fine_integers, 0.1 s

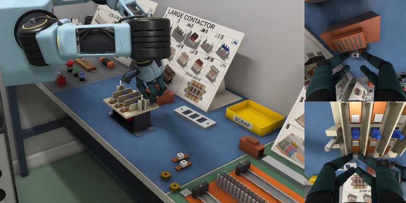R 418 -100 95, 28 8 -96, -30 95 -1, 8, tips 19 -11 131, 19 13 131, -19 6 129, -19 -7 129. L 479 129 31, 1 41 -91, -100 2 0, 25, tips 19 21 131, 19 -20 131, -19 -20 131, -19 20 131. Base. Camera 9 -1178 681, 31 83 -47, 94 -34 3
41768,-9966,9512,-4298,28168,541,821,1870,-1120,13108,1857,1322,13072,-1857,639,12864,-1857,-699,12863,47933,12938,3062,-19682,20108,4174,2474,1879,2054,13104,1857,-2040,13095,-1857,-2041,13076,-1857,2020,13078,0,0,0

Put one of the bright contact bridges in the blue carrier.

41745,-9985,9498,-4301,28167,541,0,1870,-820,13008,1857,821,12872,-1857,537,12766,-1857,-601,12764,47966,12955,2981,-19681,20111,4170,1882,1879,1554,13104,1857,-1540,13095,-1857,-1141,13076,-1857,1620,13078,1,4,-1
